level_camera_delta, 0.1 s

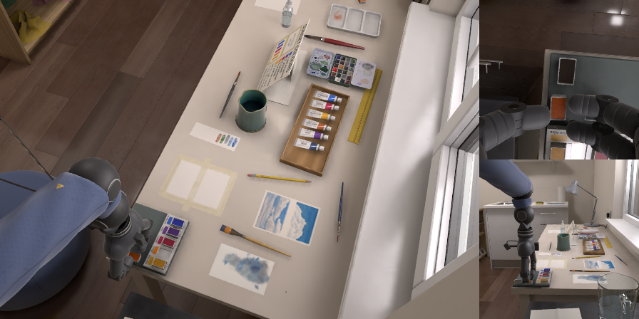R -213 1041 360, 1 100 1, 31 -1 95, 16, tips 0 -20 158, 15 19 160, -15 19 160. Base. Camera 1823, 3 85 52, 100 -4 0

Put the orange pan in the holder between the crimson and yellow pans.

R501509499500500500499t500500500i500500500m500500500 B500500500
